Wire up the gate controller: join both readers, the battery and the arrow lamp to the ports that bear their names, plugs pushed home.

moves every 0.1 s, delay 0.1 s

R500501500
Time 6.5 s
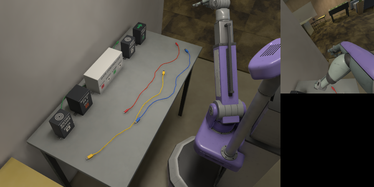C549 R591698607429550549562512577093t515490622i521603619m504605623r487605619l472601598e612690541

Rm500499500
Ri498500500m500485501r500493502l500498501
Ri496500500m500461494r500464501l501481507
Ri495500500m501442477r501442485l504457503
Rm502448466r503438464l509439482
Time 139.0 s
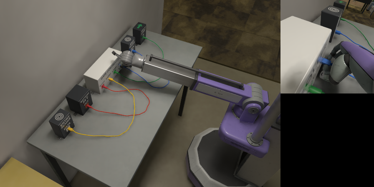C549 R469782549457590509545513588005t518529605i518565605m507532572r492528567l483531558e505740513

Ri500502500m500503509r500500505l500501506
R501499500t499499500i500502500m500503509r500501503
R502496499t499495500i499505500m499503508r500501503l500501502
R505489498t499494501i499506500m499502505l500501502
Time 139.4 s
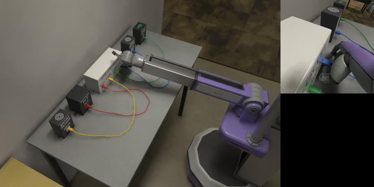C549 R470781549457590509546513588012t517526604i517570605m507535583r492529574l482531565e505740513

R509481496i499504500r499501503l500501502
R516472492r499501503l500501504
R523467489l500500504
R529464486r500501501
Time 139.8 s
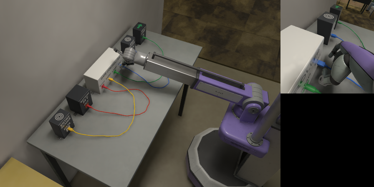C549 R474773547457590509545513588020t516520605i517575605m506536586r491531578l482533568e508734511

R532464484
R534465483
R534465483
R534466483
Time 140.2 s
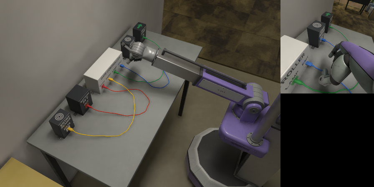C549 R486758541457590509545513588020t516520605i517575605m506536586r491532579l482532570e520722506

R534467483
R529473486
R521481490
R512489494
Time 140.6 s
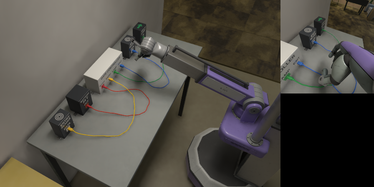C549 R499746535457590509545513588020t516520605i517575605m506536586r491532579l482532570e532711500

hold
hold
hold
hold
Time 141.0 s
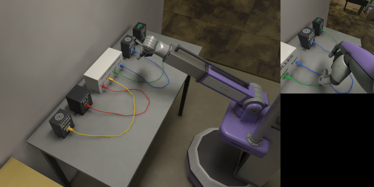C549 R501744534457590509545513588020t516520605i517575605m506536586r491532579l482532570e535709498

hold
hold
hold
hold
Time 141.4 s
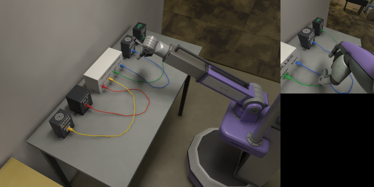C549 R501744534457590509545513588020t516520605i517575605m506536586r491532579l482532570e534709498

hold
hold
hold
hold
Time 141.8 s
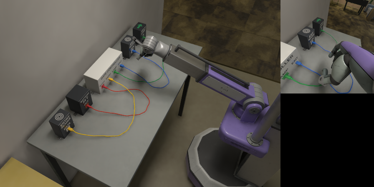C549 R501744534457590509545513588020t516520605i517575605m506536586r491532579l482532570e534709498

done
